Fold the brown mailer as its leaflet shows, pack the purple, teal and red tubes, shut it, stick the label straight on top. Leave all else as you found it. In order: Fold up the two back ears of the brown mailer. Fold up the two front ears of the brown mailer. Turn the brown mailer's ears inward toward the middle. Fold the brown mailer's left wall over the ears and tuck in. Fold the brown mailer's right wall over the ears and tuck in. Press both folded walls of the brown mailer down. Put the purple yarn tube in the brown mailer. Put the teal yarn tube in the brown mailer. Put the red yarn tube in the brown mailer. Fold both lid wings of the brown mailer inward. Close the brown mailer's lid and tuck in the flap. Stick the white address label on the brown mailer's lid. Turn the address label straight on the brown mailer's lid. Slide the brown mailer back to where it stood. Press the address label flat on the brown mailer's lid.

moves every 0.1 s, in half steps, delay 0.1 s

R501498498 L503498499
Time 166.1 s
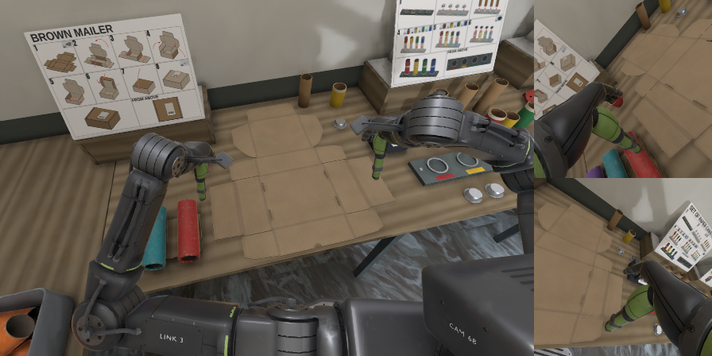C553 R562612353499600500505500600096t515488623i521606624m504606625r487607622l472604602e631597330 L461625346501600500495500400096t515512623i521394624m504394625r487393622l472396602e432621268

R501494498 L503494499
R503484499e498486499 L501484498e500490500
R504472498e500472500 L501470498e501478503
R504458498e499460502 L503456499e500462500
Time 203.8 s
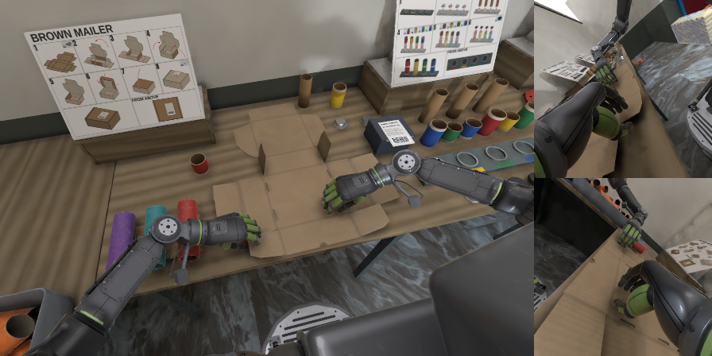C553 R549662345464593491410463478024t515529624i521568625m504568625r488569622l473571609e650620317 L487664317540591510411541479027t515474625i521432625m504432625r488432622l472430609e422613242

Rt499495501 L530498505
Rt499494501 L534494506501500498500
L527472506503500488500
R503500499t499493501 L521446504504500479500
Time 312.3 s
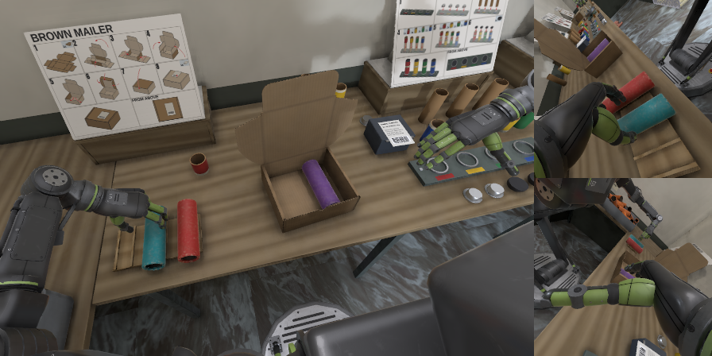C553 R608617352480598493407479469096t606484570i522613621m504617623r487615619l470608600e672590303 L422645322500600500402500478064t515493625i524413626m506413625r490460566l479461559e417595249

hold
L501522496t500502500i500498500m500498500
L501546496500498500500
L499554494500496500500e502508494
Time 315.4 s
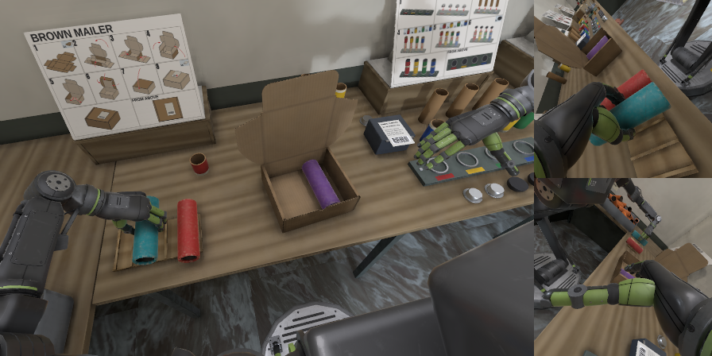C553 R607616352480598493407479469096t606484570i522613621m504617623r487615619l470608600e672590302 L424640322499600500403500476049t515486624i523422626m507422626r490460559l479460553e417594247

L569442522498496499500
L588470530r500499498l500499498e501494513
L599490532500496500500
L603496532501496498500
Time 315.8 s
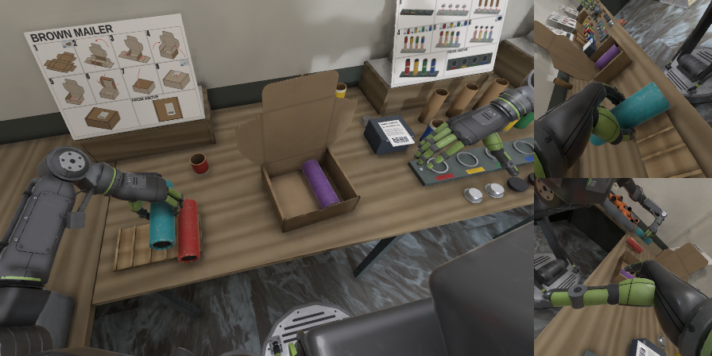C553 R608617352480598493407479469096t606484570i522613621m504617623r487615619l470608600e672590303 L444634329499600500404499473049t515486624i523422626m507422626r490459557l478459551e417593251

L602496531501496498500r500499499
L602496531500496500500
L601496533500496500500
L601496533501496498500m499511497r500498499
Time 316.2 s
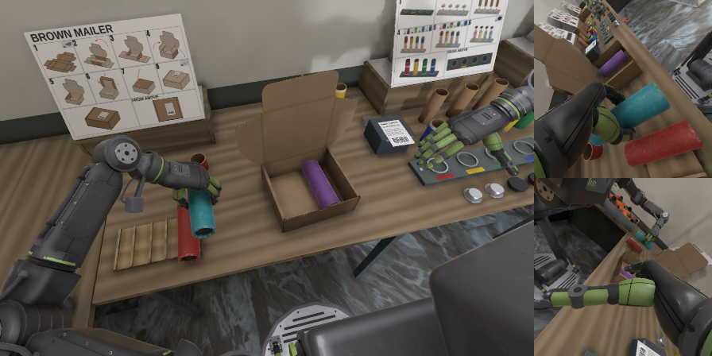C553 R608617352480598493407479469096t606484570i522613621m504617623r487615619l470608600e672590303 L463634335499600499405499470049t515486624i523422626m507422626r490458556l478459551e419596260

L601496533502496497500e518506555
L599498532502498497500
L598498534503500495500
L597500535504500493500
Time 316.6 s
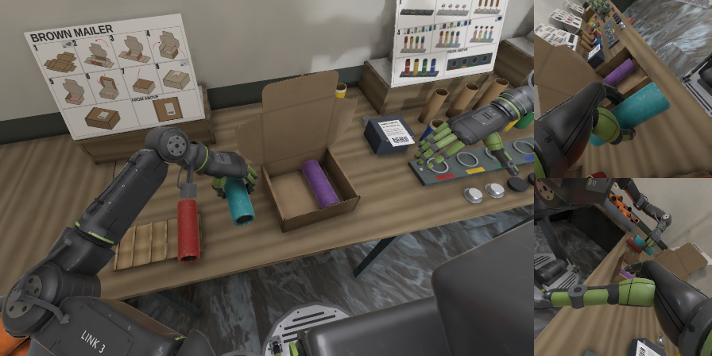C553 R608617353480598493407479469096t606484570i522613621m504617623r487615619l470608600e672589302 L488634344502600501405503469049t515486624i523422626m506422625r490457556l478459551e425598273

L597498535503500492500
L597498535502500494500e541508565
L598500536503500495500e547504567
L597500535504500493500e550506562
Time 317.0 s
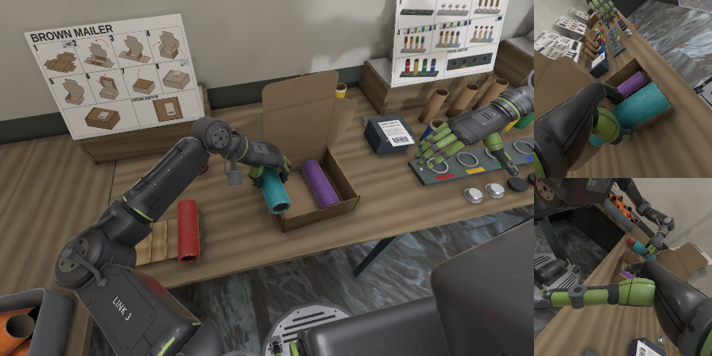C553 R608617353480598493407479469096t606484570i522613621m504617623r487615619l470608600e672590302 L510634352507600502405507469049t515486624i523422626m506422625r490457556l478459551e434600288

L587510531
L569530526503498495500
L542534516
L516516506
